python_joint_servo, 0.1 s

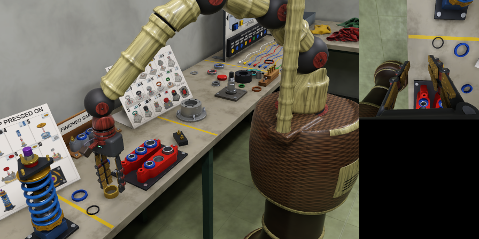R joints -72 42 20 71 0 47 143, 242 672 111, 0 0 -100, 94 34 0, 49. Torso joints 258. Base. Camera -576 1043 799, 69 -54 -48, -64 -77 -5
arm.servo_j([-1.265, 0.734, 0.347, 1.237, 0.000, 0.820, 2.494])
arm.gripper.move(0.049)
torso.move(0.258)
base.move(0.000, 0.000, 0.000)

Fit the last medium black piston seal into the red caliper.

arm.servo_j([-1.254, 0.787, 0.323, 1.174, -0.004, 0.851, 2.349])
arm.gripper.move(0.054)
